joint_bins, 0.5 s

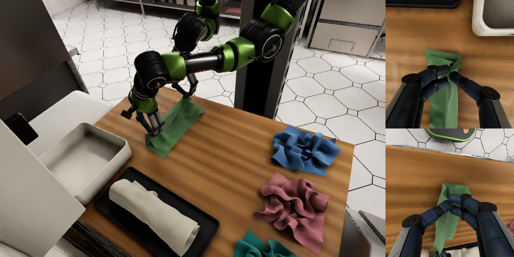R joints -18 -16 131 -30 -105 -89, 385 -150 61, 18 26 -95, -22 95 22, 0, tips 0 -5 142, 12 7 144, -12 6 144. L joints -33 37 62 27 -80 115, 603 -154 62, 10 11 -99, -10 -99 -12, 0, tips 0 9 143, 12 -8 145, -12 -6 144. Torso joints 686. Base. Camera 960 251 600, -57 -39 -72, -50 87 -7

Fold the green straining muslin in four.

153 129 113 135 133 118 0 128 128 128 128 128 128 128 128 128 120 146 80 131 155 118 0 128 128 128 128 128 128 128 128 128 128 128 128 128
